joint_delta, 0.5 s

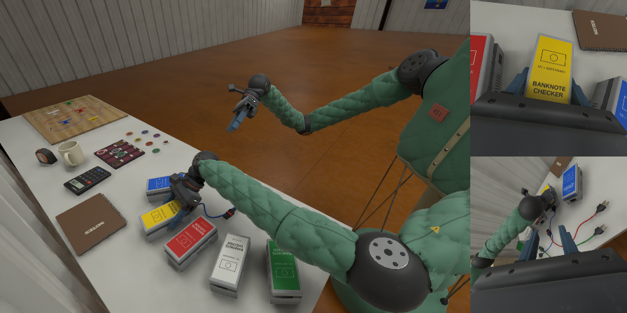R joints 35 34 -17 118 -116 72 35, 797 -177 1010, 57 66 -49, 35 -73 -59, 40. L joints 78 19 -90 75 -150 84 92, 1031 61 836, 65 38 -65, 50 -87 -1, 70. Torso joints 597. Camera 841 543 1409, -5 -80 -59, -100 9 -3

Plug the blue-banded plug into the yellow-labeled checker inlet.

R499500500500500499500500 L500499500499500499500530
